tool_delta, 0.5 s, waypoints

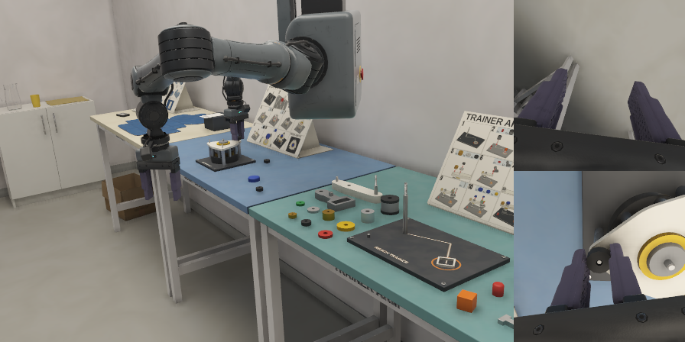R -116 503 2122, -1 100 0, -73 0 -69, 25. L -270 428 1236, 0 100 0, -97 0 25, 67. Base. Camera 601, -2 30 95, 100 7 0

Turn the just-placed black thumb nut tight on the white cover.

R501500500500501547475 L500500500 B500500500
